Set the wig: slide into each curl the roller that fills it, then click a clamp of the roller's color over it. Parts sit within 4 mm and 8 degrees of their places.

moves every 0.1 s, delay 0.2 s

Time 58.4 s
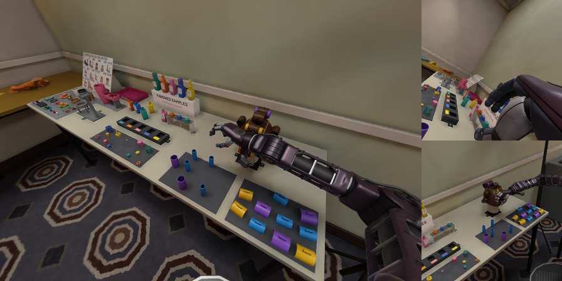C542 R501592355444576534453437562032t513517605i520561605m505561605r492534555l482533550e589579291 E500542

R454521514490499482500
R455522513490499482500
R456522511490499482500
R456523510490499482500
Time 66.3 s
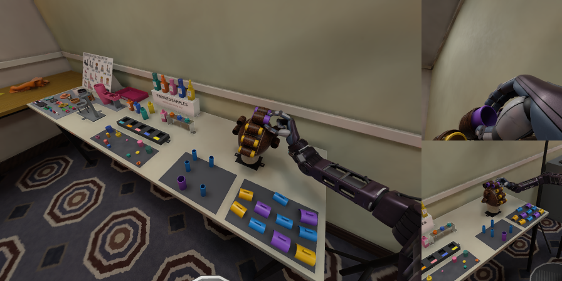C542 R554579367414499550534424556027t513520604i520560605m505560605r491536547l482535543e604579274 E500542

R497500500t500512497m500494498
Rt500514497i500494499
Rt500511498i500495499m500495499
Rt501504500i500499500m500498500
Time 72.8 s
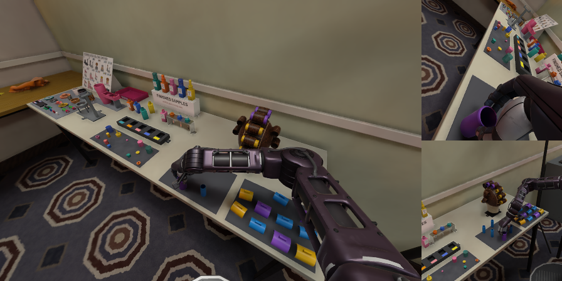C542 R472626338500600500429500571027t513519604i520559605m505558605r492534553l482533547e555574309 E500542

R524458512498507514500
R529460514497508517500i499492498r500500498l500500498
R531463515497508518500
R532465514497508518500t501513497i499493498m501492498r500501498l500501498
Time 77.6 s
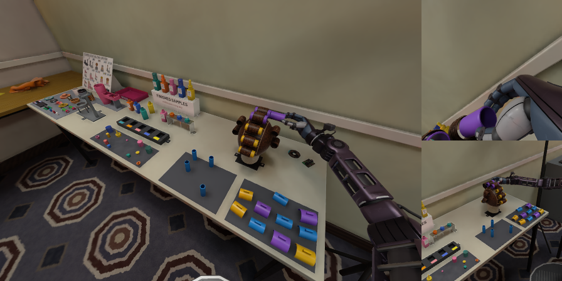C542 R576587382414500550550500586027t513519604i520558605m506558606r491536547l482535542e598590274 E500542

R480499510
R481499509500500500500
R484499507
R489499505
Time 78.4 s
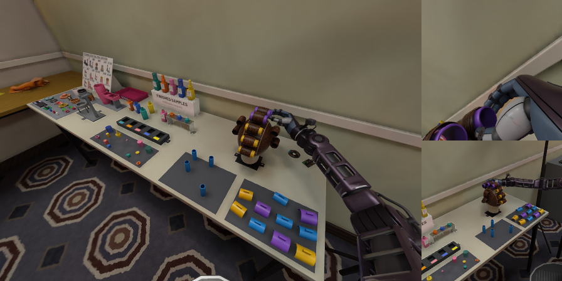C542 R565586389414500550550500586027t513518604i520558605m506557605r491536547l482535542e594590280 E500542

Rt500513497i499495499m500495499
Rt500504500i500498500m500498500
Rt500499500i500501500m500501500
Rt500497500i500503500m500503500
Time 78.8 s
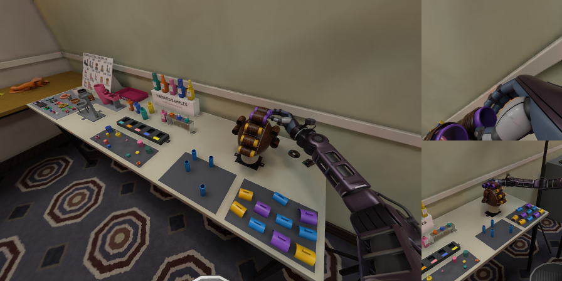C542 R565586389414500551551500586026t514518604i520558605m505557605r491536547l482535542e594589280 E500542

Rt500496499i500505499m500505500
Rt500497500
Rt500499500i500502500
Rm500505502
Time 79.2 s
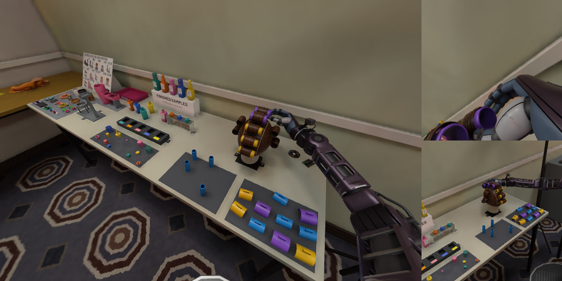C542 R565586389414500551551500586033t514514604i520562605m505558603r491536547l482535542e594589280 E500542

R499500499m500506502
R506498495500499500500
R512494488501498499500m500506502r500500501l500500501
R512482477504495494500t499500500i500501500m500501500r500499503l500499503
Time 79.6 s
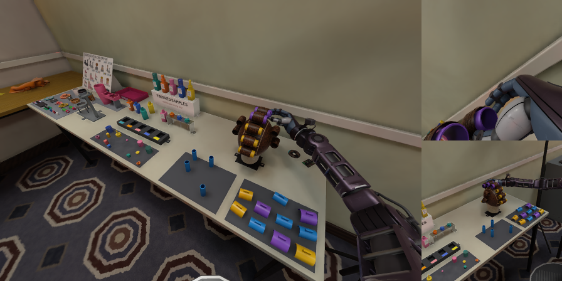C542 R565586389414500550550500586036t514514604i520563605m505561604r491536547l482535542e594590280 E500542

R506472469507491488500l501497503
R497470465508489485500r500498505l500499503e523483479
R490475465508489485500t500501500i500501500r500500503l501498503e520484480
R485480466507488485500t500501500r500500503e516486482
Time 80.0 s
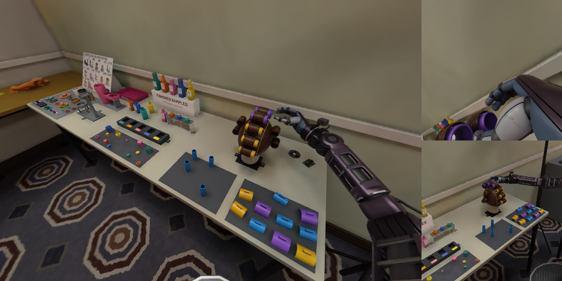C542 R569580381411505545544492589038t513513604i520563605m505565605r491535549l482534545e600587274 E500542

R483482468507488484500l501499502e513486485
R480485472506488484500r500500502e511485489
R478488474506488484500
R475491478505488484500l500500501
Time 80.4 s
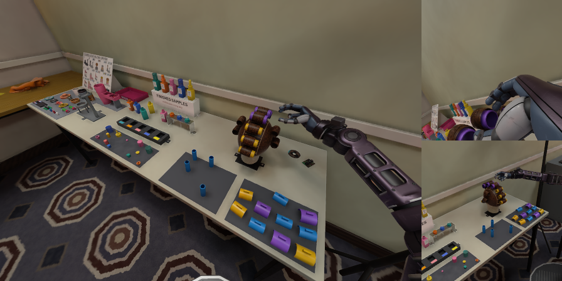C542 R564572367407522531525474593038t513514604i520564605m505565605r491534553l482532548e607580266 E500542

R473494481505488484500r500500501
R470497485504489484500l500501501
R467500488504489484500r500499501
R464503491503489483500
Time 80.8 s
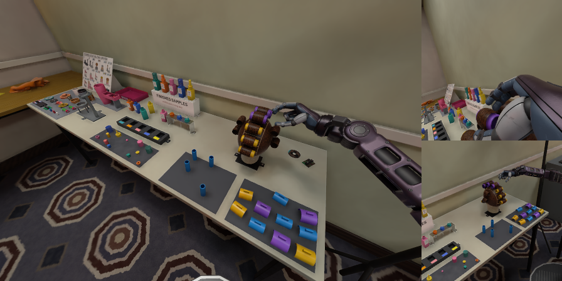C542 R555569357411541518503464593038t513514604i520564605m505565605r491534554l482532549e610575265 E500542

R463506493503489483500
R462507494503489483500
R461507495503489484500
R460507496502489483500e485494526
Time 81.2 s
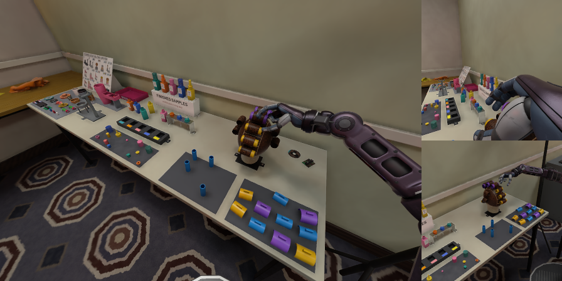C542 R541571353421561508479461590038t513514604i520564605m505565605r491534555l482533550e608572271 E500542

R460508496502490483500e483493527
R462508496503491484500e482493526
R466507496503493486500
R475504497502495490500
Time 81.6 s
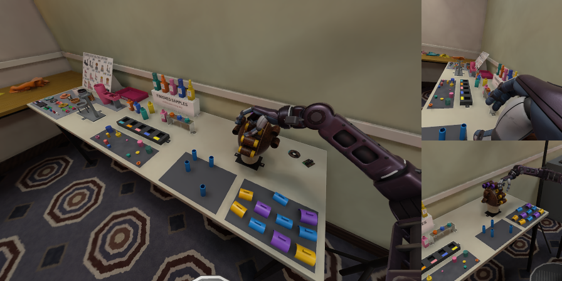C542 R524576350440580498454467583038t513514604i520564605m505565605r491534556l482533550e600570284 E500542

R484502498501496494500
R493501499500498497500
hold
hold
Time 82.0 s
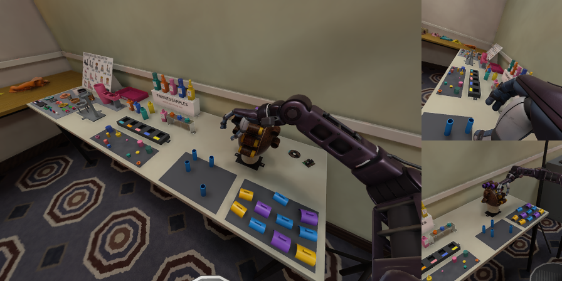C542 R515577350450587496445472578038t513514604i520564605m505565605r491534556l482533550e596568289 E500542

hold
B500502498
B502509492
B505520483
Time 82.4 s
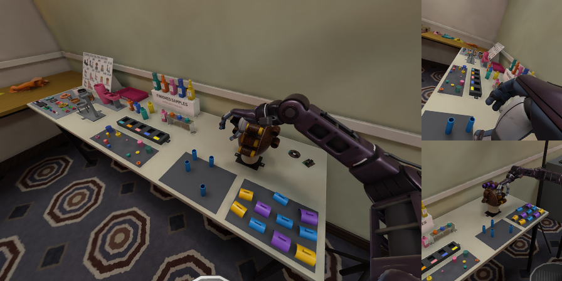C542 R515578350451587496444472578038t513514604i520564605m505565605r491534556l482533550e595568290 E500542

R496499499 B508531473
B511541465
B514549458
B516555453
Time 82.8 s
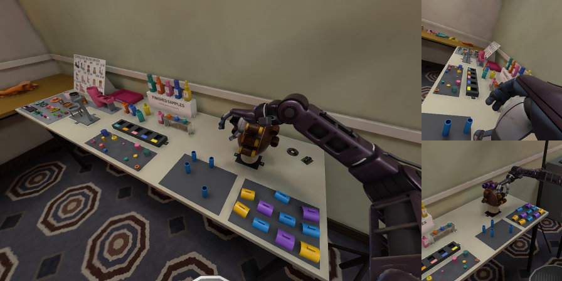C542 R514578350451587496444472578038t513514604i520564605m505565605r491534556l482533550e595568291 E500542

B517560447
B518564443
B519566441
B520567441
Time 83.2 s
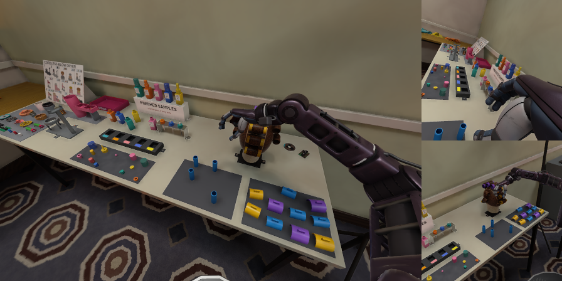C542 R515578349451587496444472578038t513514604i520564605m505565605r491534556l482533550e597568291 E500542

B519565443
B518562446
B516556451
B514550456
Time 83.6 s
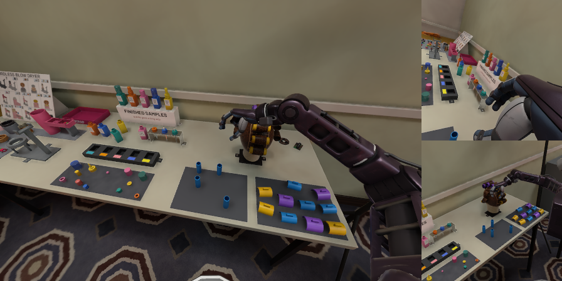C542 R515578349451587496444472578038t513514604i520564605m505565605r491534556l482533550e597568291 E500542

B512542463
B509534471
B506523480
B503512489
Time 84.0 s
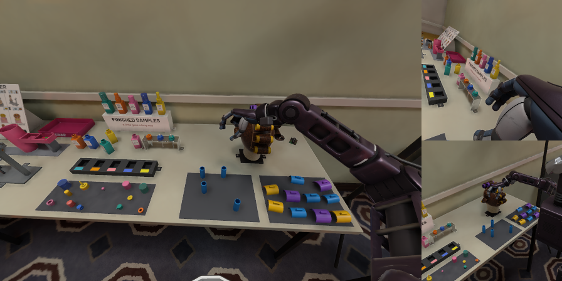C542 R515578349451587496444472578038t513514604i520564605m505565605r491534556l482533550e596568289 E500542

hold
hold
hold
hold
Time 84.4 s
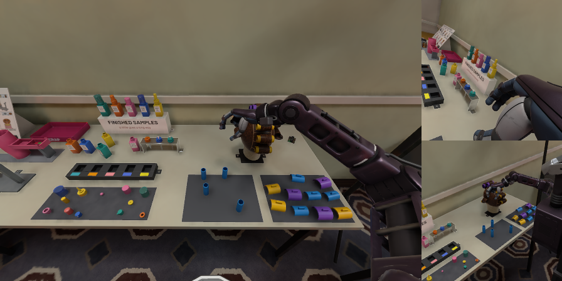C542 R515578349451587496444472578038t513514604i520564605m505565605r491534556l482533550e595568289 E500542

hold
hold
hold
R498507499501498496500t500504500i500496500m500496500
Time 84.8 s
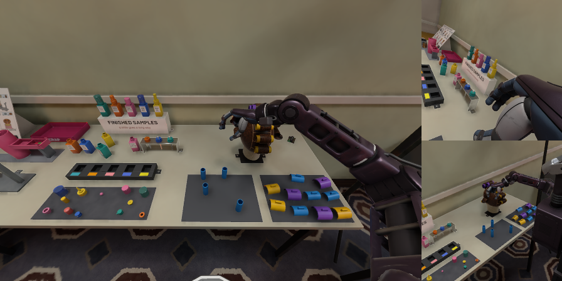C542 R515578349451587496444472578038t513514604i520564605m505565605r491534556l482533550e595568290 E500542

R497517499502495493500t500505500i500498500m500498500
R497526499503492489500t500503500i500497500m500497500
R498532499504491487500t500505499i500498500m500498500
R498535499504490485500t499500500i500501500m501500500
R498536499504490485500i500500501m501500500
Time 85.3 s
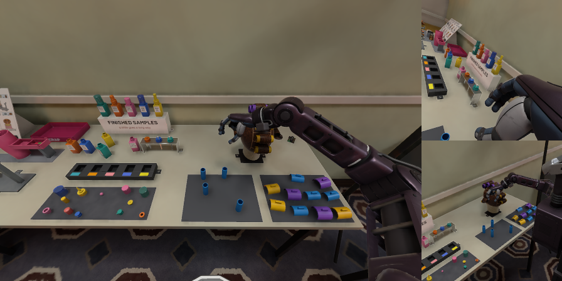C542 R515586349462592495435477573031t513518604i520561605m505561605r491534556l482533550e593570291 E500542

R498536500504490485500i500500501
R499537500504490486500t500499500i500499500
R499537500504490486500
R500537500503491487500
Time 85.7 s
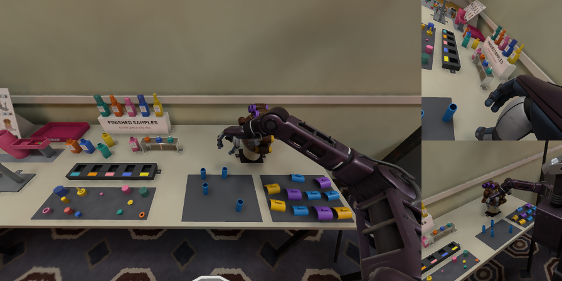C542 R515601350483598497422488561030t512518604i520561606m506561605r491534556l482533550e589574294 E500542

R499534499503493490500
R499528499502495494500
R499519499e498504500
R500511499
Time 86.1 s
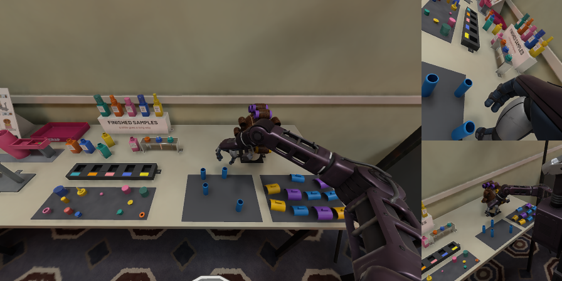C542 R516615350498600499415498552030t512518604i520561605m506561605r491534556l482533550e586577295 E500542

R500504499
hold
hold
hold
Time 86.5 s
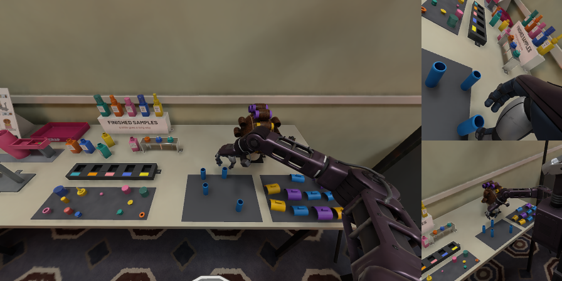C542 R516621350500600500413500550030t512518604i520561605m506561605r491534556l482533550e585578295 E500542

R499507500
R499514500
R499516499
R499512499
R499507499
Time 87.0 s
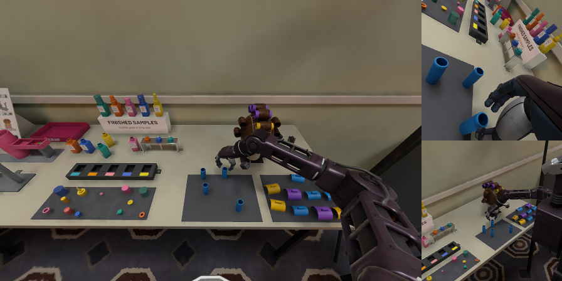C542 R516625350500600500413500550030t512518604i520561605m506561605r491534556l482533550e585579294 E500542

hold
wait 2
Rt500505500i500494500m500495500
hold
Ri500494500m500495500
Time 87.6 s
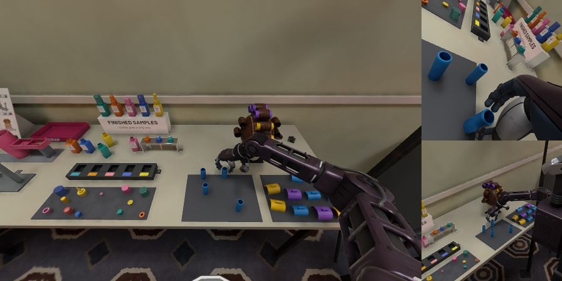C542 R516627350500600500413500550030t512518604i520561605m506561605r491534556l482533550e585581294 E500542

Rt500504500i500494500m500495500
Rt500504500i500494500m500495500
Rt500499500m500495500
Rt500503499i499497499m499499499
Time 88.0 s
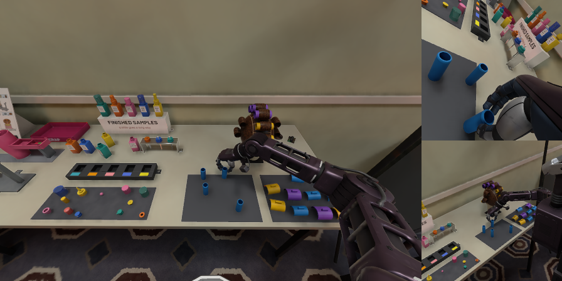C542 R516627350500600500413500550018t513523605i520553606m506554605r491534556l482533550e585581294 E500542

Rt501510497i499496498m499498498r500500499l500500499
Rt502516496i499494498m499496498r500500497l501500498
Rt502516495i499493497m500495498
R499494499500501500500i498492497m500494498r500500497l501500498
